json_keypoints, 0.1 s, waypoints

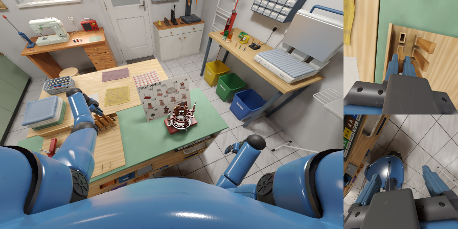R 300 -400 950, 0 0 -100, -34 -94 0, 94. L 586 541 992, 7 -16 -98, -92 -38 0, 15. Base. Camera 101 1 1704, 56 1 -83, 1 -100 0
{"right": {"points": [300.3, -399.8, 1069.9, 319.5, -346.1, 950.0, 280.5, -453.2, 949.9]}, "left": {"points": [578.6, 560.7, 1110.3, 570.5, 534.8, 992.1, 602.5, 548.1, 992.1]}, "base": [0.0, 0.0, 0.000]}

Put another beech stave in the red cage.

{"right": {"points": [299.6, -400.1, 1070.0, 318.9, -346.0, 950.2, 280.9, -453.5, 949.8]}, "left": {"points": [578.0, 561.5, 1110.8, 575.4, 537.9, 992.6, 596.5, 546.7, 992.7]}, "base": [0.2, -0.1, 0.000]}
